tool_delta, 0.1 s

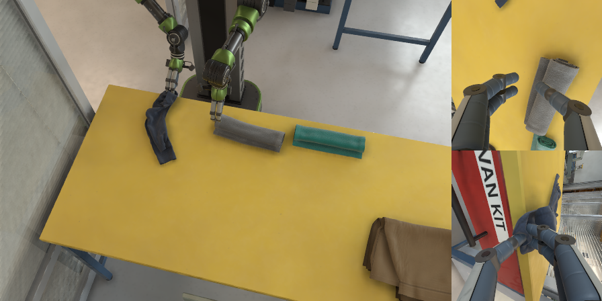R -287 1520 1115, -21 44 -87, -10 -90 -43, 0, tips 0 -8 146, 12 6 147, -12 7 148. L -74 1386 899, -9 93 -36, 22 37 90, 26, tips 0 22 146, 12 -20 147, -12 -21 147. Base. Camera 2328, -3 88 47, 100 3 0

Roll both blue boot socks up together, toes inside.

R500512497515500500501t500519491i500486493m500484493 L500500500500500500499t500500500i500500500m500500500 B500500500
